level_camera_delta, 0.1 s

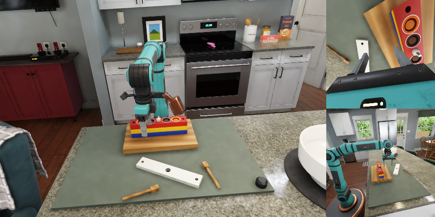R -92 475 711, 1 100 0, 15 0 99, 73. Base. Camera 610, -3 48 88, 100 5 0

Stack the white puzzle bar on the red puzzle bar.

R534525434500515501504 B500500500
